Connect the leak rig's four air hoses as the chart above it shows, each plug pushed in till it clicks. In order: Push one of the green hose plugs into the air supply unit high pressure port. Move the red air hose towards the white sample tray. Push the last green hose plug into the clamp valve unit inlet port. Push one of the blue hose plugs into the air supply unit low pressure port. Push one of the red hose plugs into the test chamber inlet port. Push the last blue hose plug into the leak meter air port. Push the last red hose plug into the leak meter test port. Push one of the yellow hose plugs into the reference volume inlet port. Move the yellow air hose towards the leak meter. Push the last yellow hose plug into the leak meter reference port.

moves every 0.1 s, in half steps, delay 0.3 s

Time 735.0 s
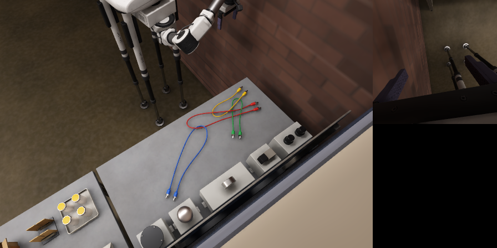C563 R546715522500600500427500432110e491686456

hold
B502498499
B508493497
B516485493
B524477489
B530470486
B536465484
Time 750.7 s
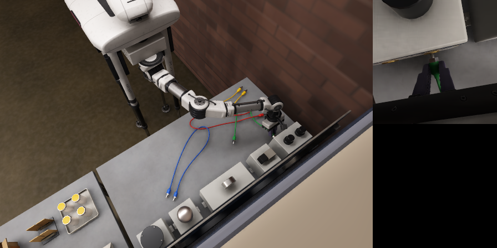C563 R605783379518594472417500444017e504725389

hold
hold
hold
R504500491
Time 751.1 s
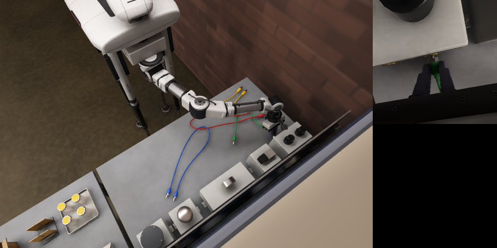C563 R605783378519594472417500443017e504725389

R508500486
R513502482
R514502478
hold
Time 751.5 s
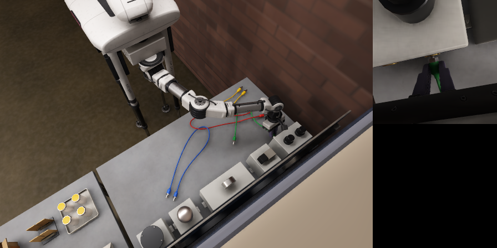C563 R605783378518594473418500443017e504726389

hold
R507502490
R503502493
R501502498
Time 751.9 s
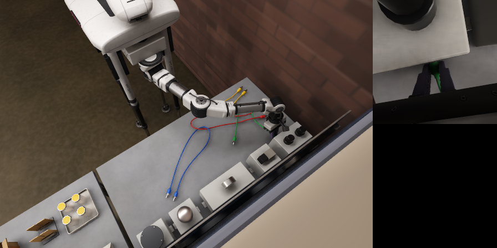C563 R606783377517595473417499444017e505726391

R499500502
R499500502499500497500
hold
hold
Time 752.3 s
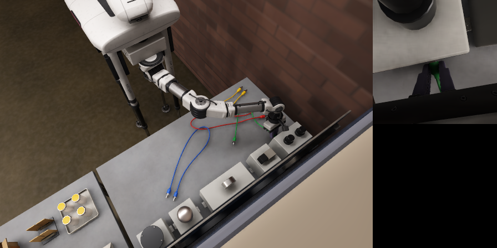C563 R606783377519594472418500443017e505726390

R497500501500500500512
hold
hold
hold
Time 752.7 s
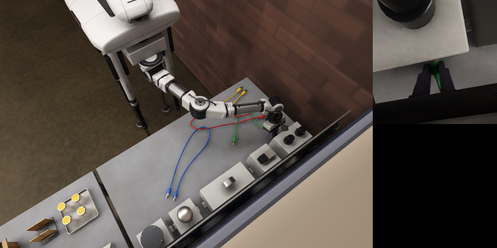C563 R606783377520594472418500443017e504726389

R500498500
R498488504
R496474509
R486452516e490470493
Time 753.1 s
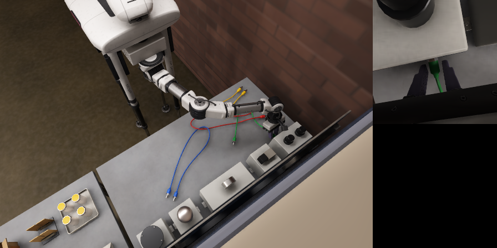C563 R606783377520594472418500443029e504726389

R472436522502502501500e482458487
R447438524505504504500e461456475
R424454527506508505500e446468464
R401478523508512506500e427478453
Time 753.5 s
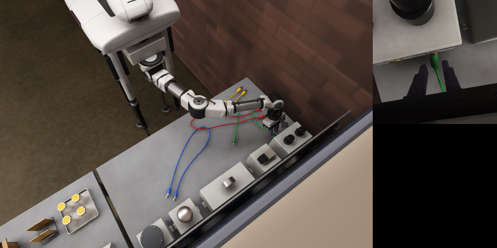C563 R603774380519594472417500444029e501721388

R389494522511512505500e415482450
R383504519510512507500
R383506521512514508500
R384506522512514508500
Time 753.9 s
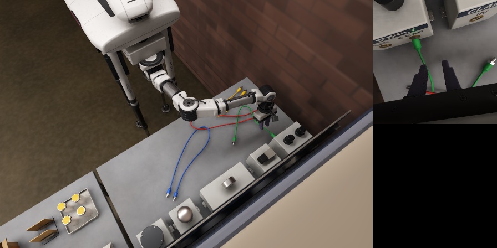C563 R585768385515596475414500449029e487715379

R384506522513514506500e411498468
R382506523513514506500e409496474
R382504523513514506500
R383504521513514506500
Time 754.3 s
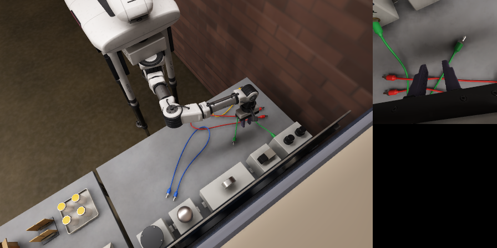C563 R561769389509598481410500457029e470715371

R384504522511514505500
R384504522513514506500e400506492
R384504524513512506500e395502498
R383504521513512506500
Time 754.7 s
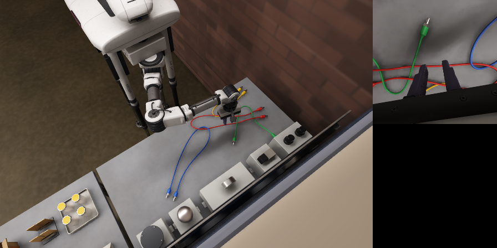C563 R537770393505599488406501466029e450715367

R384506522512514503500
R384510522512514503500
R389518522512512503500
R405534520512510503500
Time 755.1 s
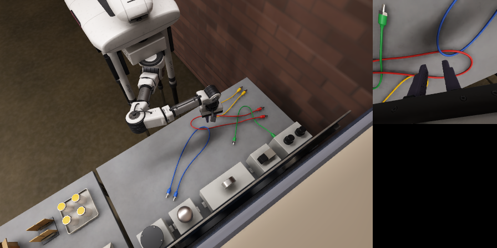C563 R514771397501600496403500475029e428717368

R426546517510510502500
R456544510e452522518
R480532504
R495518502
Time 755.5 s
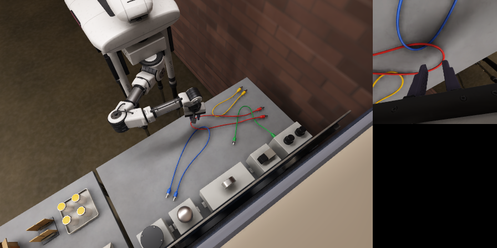C563 R494777401500600503402500482029e408724373

hold
hold
hold
R502508501
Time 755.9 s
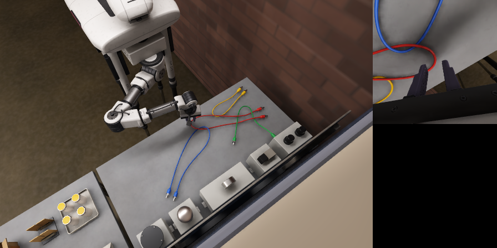C563 R491782402500600503401500483029e405725374

R502518501500498500500
R502532501500496500500
R500540500500494500500
R500544500
R502542501
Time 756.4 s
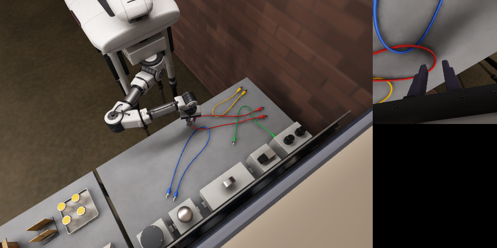C563 R492784402499600503402500483029e405727373

R502534501
R499522502
R500512500
R500504500
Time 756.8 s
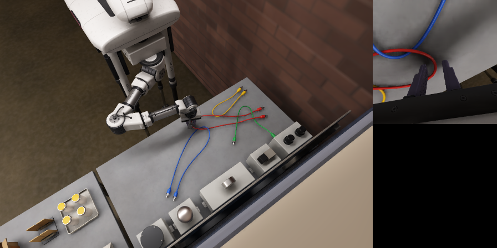C563 R492793402499600504402500480029e406732373

hold
R500498500500500500471
hold
R500500500
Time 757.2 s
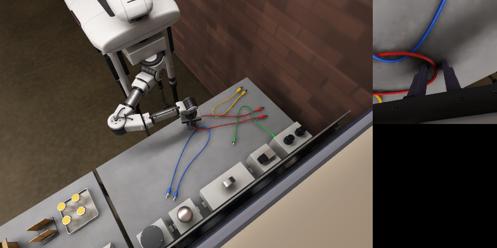C563 R492795402499600503402500480029e406733373

hold
hold
hold
hold
hold
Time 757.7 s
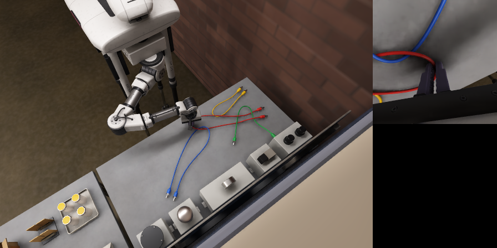C563 R492795402499600503402500480005e406733373

hold
hold
hold
R495488496
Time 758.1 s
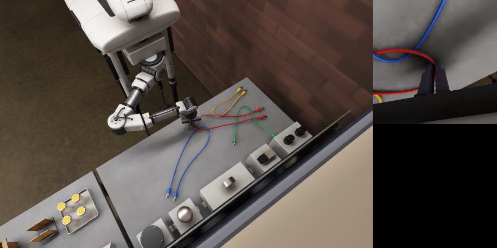C563 R492795402499600503402500480005e406733373

R489474491498498499500
R480452482494498499500
R472434474492498498500e463452523
R469420471490498498500e459452527
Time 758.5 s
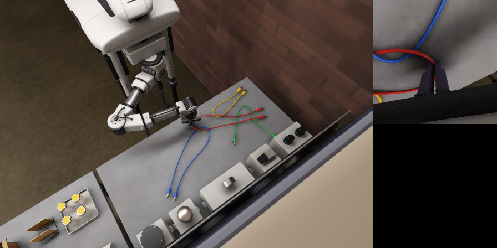C563 R491793401500600503402500480005e404731374

R468416470490498498500e457456531
R466416469489498499500
R466416469491496500500
R466414469492496498500
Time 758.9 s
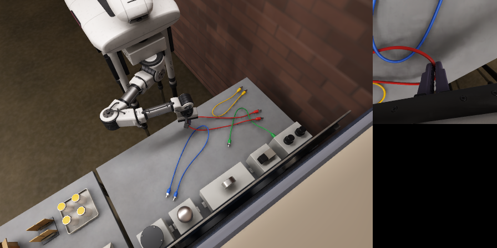C563 R486779396501600497402501479005e396723379

R467416467490498498500
R467416467490498498500e465464537
R467416467489498499500e462438549
R466414469489498499500e466440550
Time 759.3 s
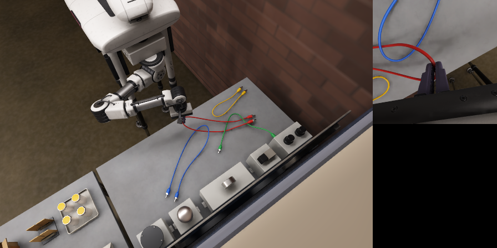C563 R479762390503600491403500476005e388717386

R466414469490498498500e472462542
R466416469490498498500e475476535
R466416469490498498500e476456548
R466416469490496498500e478456549
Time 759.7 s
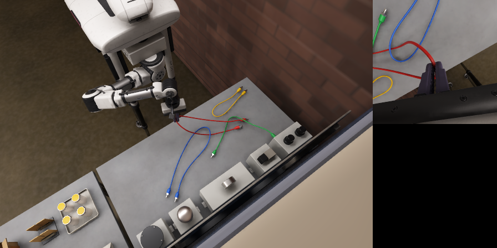C563 R473747384504599484403500475005e382708393

R464416468490496498500e483472538
R458424463490498498500e487492525
R451432458492498498500e484496526
R440444453494498499500e476486544
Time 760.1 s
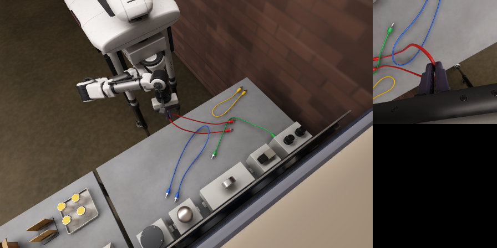C563 R466727378507597477404500472005e376700403

R432460451496498500500e473492545
R425484448500498500500e472508538
R423506447502496501500e472508542
R422524449504498502500e474514538
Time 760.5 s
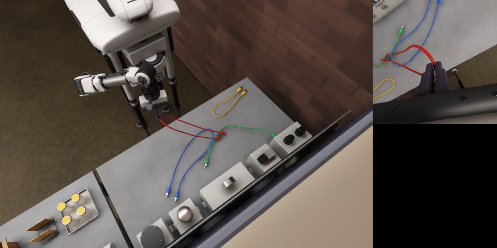C563 R455714369508596473404500471005e372698411

R426536455505498502500e478520529
R431546458507498503500e482510529
R431552458507500503500e483508527
R433556463507500503500e484522515
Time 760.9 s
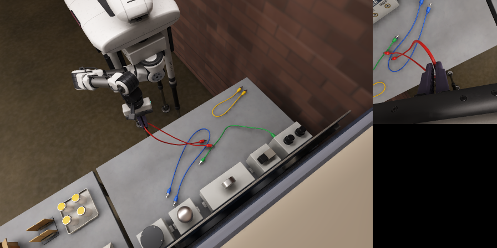C563 R440716358509596475405500469005e367702418

R435560464507500503500e485538504
R440564464509498504500e489536499
R442566464509498504500e490536498
R444570468507500503500e493532497
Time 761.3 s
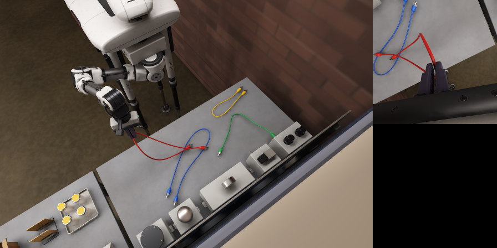C563 R426727350507598481405501468005e363706421

R450574470507500503500
R454578475507500503500
R458582476509500504500
R462584478509500504500e497536492
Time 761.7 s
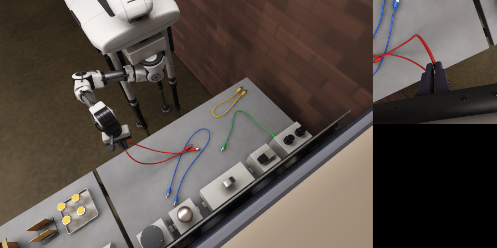C563 R414741343505599487405500467005e362714420

R467586481507500503500e499530493
R470588484507500503500
R474590486507502503500
R475590487507502503500
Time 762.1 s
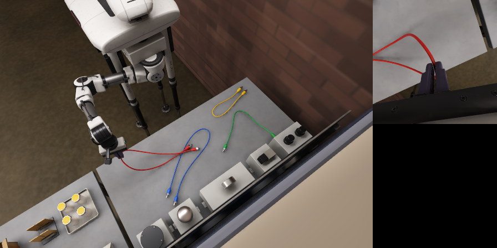C563 R406758338503600493406500467005e361721419

R477590487507500503500e503538488
R476588489507500503500e504534486
R478582490507500503500e507528485
R484564493505500502500
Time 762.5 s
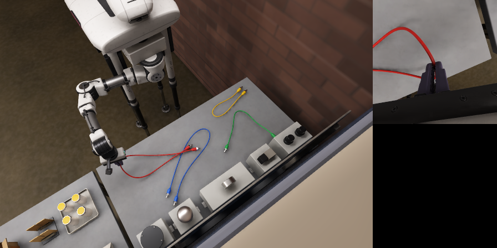C563 R400776335501600498405500468005e361730417

R490540493504500502500
R495518498
hold
hold
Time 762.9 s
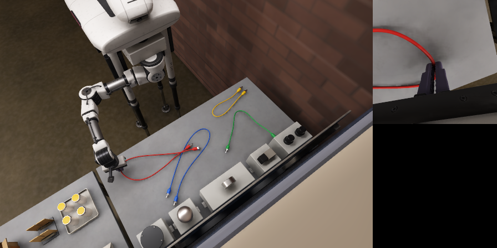C563 R396791333499600503405500468005e362735414

hold
R500500500500500500523
hold
hold
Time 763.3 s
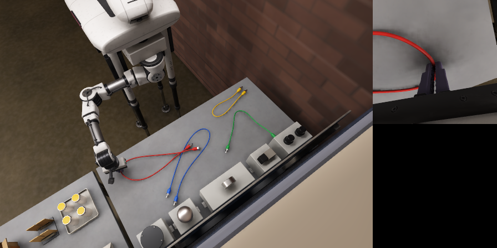C563 R396793332499600504405500468005e362736414

hold
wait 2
R500498500
R501486498
R501470498
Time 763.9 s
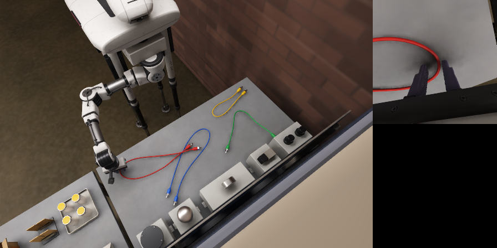C563 R396793332499600504405500468028e362736414

R503444499500502500500
R509422500e502460496
R530410503498504499500e505450494
R553412509496506498500
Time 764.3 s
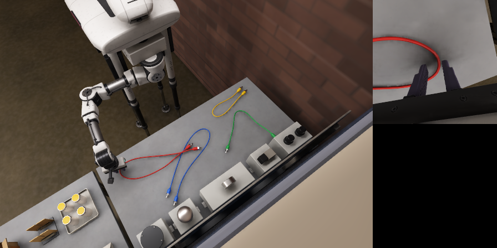C563 R396789332499600504405500468028e362733414

R580438517495510498500
R600458522494514499500e508480486
R610486528494516499500e510488483
R613496527493516497500e516492474
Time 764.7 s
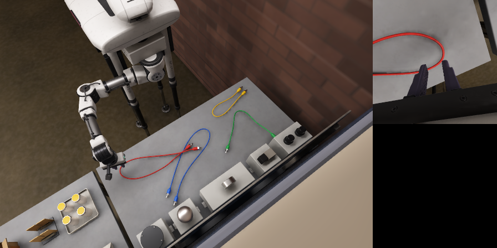C563 R402773333499600502404500471028e363726413

R613504527493514497500e518500471
R613502527493514497500e526494462
R615502528492514498500e531490457
R615504528492516498500e538486451
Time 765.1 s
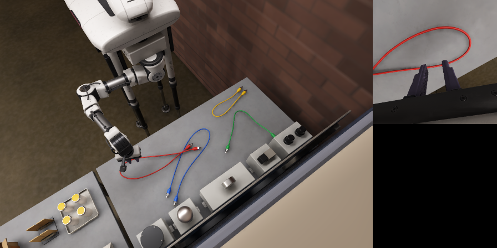C563 R426768339500600496402500482028e367723408

R613504527492516498500
R612504529492516498500
R612502529492514498500e557482443
R613502527492514498500
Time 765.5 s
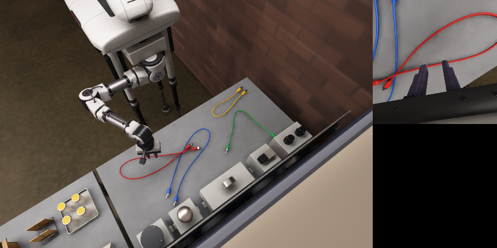C563 R446769344500600491400499491028e372721401

R613502527494516499500
R612504529494516499500
R612504529491516500500e595476442
R612502529491514500500e606472447
